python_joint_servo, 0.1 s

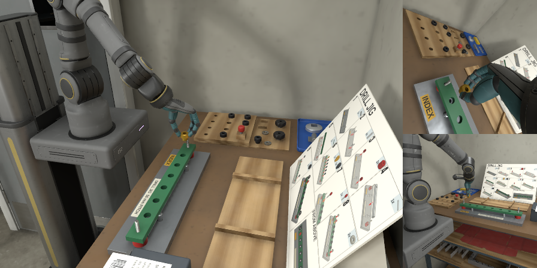R joints 21 -3 -5 134 53 37 -93, 400 -58 118, 0 1 -100, 89 46 1, 17, tips 13 24 104, 20 53 105, 6 54 105. Torso joints 519. Base. Camera 666 -793 534, -25 84 -48, 96 26 -4
arm.servo_j([0.359, -0.049, -0.084, 2.335, 0.926, 0.646, -1.621])
arm.gripper.move(0.017)
arm.move_thumb(0.013, 0.024, 0.104)
arm.move_index(0.020, 0.053, 0.105)
arm.move_middle(0.006, 0.054, 0.105)
torso.move(0.519)
base.move(0.000, 0.000, 0.000)

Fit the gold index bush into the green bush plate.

arm.servo_j([0.377, 0.041, -0.112, 2.349, 1.033, 0.622, -1.804])
arm.gripper.move(0.002)
arm.move_thumb(0.014, 0.039, 0.099)
arm.move_index(0.019, 0.048, 0.103)
arm.move_middle(0.005, 0.045, 0.102)
